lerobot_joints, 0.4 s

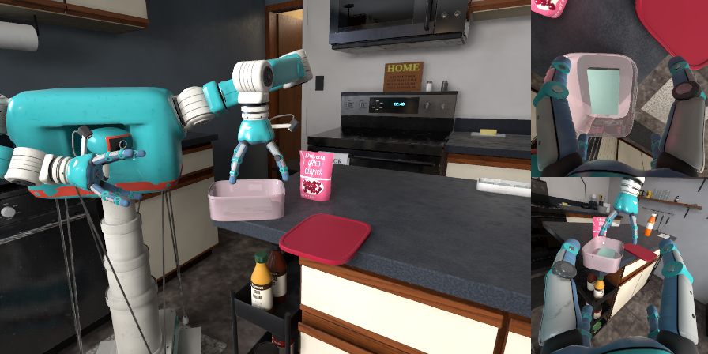R joints 89 36 -94 121 141 21 67, 357 139 117, 8 99 -15, 83 -15 -54, 126, tips 0 -73 123, 73 0 123, 0 73 123, -73 0 123. L joints 111 101 -102 122 -73 85 77, 371 419 110, -3 3 -100, 79 62 -1, 126, tips 0 81 118, 81 0 118, 0 -82 118, -82 0 118. Torso joints 418. Camera 1076 301 299, -95 18 -27, 19 98 -2
{"right_j1.pos": 89.2, "right_j2.pos": 36.3, "right_j3.pos": -93.5, "right_j4.pos": 121.0, "right_j5.pos": 141.4, "right_j6.pos": 20.7, "right_j7.pos": 66.7, "right_grip.pos": 100, "right_thumb_x.pos": 0.0, "right_thumb_y.pos": -72.6, "right_thumb_z.pos": 123.1, "right_index_x.pos": 72.7, "right_index_y.pos": 0.0, "right_index_z.pos": 123.5, "right_middle_x.pos": 0.0, "right_middle_y.pos": 73.0, "right_middle_z.pos": 122.8, "right_ring_x.pos": -72.8, "right_ring_y.pos": 0.0, "right_ring_z.pos": 123.0, "left_j1.pos": 110.7, "left_j2.pos": 100.7, "left_j3.pos": -102.5, "left_j4.pos": 122.4, "left_j5.pos": -72.8, "left_j6.pos": 85.1, "left_j7.pos": 77.2, "left_grip.pos": 100, "left_thumb_x.pos": 0.0, "left_thumb_y.pos": 81.5, "left_thumb_z.pos": 117.7, "left_index_x.pos": 81.4, "left_index_y.pos": 0.0, "left_index_z.pos": 118.1, "left_middle_x.pos": 0.0, "left_middle_y.pos": -81.7, "left_middle_z.pos": 117.9, "left_ring_x.pos": -81.6, "left_ring_y.pos": 0.0, "left_ring_z.pos": 117.9, "t1.pos": 417.7}

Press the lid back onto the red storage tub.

{"right_j1.pos": 89.2, "right_j2.pos": 36.3, "right_j3.pos": -93.6, "right_j4.pos": 121.1, "right_j5.pos": 141.4, "right_j6.pos": 20.8, "right_j7.pos": 66.7, "right_grip.pos": 100, "right_thumb_x.pos": 0.0, "right_thumb_y.pos": -71.7, "right_thumb_z.pos": 123.1, "right_index_x.pos": 73.2, "right_index_y.pos": 0.0, "right_index_z.pos": 123.4, "right_middle_x.pos": 0.0, "right_middle_y.pos": 72.9, "right_middle_z.pos": 122.9, "right_ring_x.pos": -72.7, "right_ring_y.pos": 0.0, "right_ring_z.pos": 123.1, "left_j1.pos": 108.4, "left_j2.pos": 85.9, "left_j3.pos": -106.8, "left_j4.pos": 96.2, "left_j5.pos": -72.3, "left_j6.pos": 87.1, "left_j7.pos": 67.3, "left_grip.pos": 100, "left_thumb_x.pos": 0.0, "left_thumb_y.pos": 104.6, "left_thumb_z.pos": 99.0, "left_index_x.pos": 105.1, "left_index_y.pos": 0.0, "left_index_z.pos": 98.9, "left_middle_x.pos": 0.0, "left_middle_y.pos": -105.1, "left_middle_z.pos": 99.1, "left_ring_x.pos": -105.1, "left_ring_y.pos": 0.0, "left_ring_z.pos": 98.7, "t1.pos": 417.8}
